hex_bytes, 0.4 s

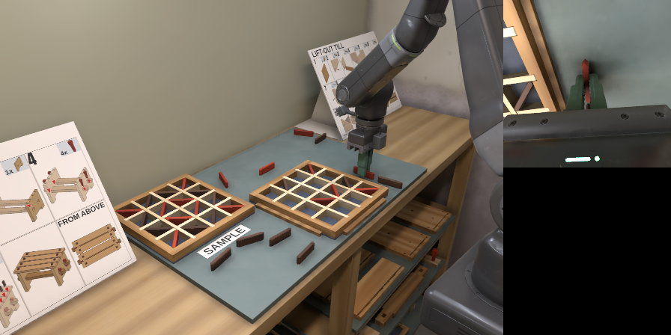R 289 547 1041, 0 100 -1, 72 0 70, 7. Base. Camera 575, -1 46 89, 100 1 0

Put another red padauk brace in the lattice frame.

8037EF6E58037F880EFFF800800800
